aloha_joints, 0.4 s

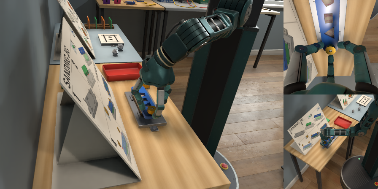R joints 27 9 80 -38 -75 -107, 389 -230 55, 1 0 -100, 8 100 0, 43, tips 0 -30 153, 26 15 152, -26 15 152. Torso joints 838. Base. Camera 949 -176 432, -85 -14 -51, -21 97 9
[0.472, 0.165, 1.401, -0.657, -1.315, -1.869, 0.29, 0.000, -0.030, 0.153, 0.026, 0.015, 0.152, -0.026, 0.015, 0.152, 0.838, 0.000, 0.000, 0.000]

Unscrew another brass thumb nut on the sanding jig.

[0.483, 0.382, 1.082, -0.607, -1.800, -1.102, 0.30, 0.000, -0.030, 0.153, 0.027, 0.015, 0.152, -0.026, 0.014, 0.152, 0.838, 0.000, 0.000, 0.000]
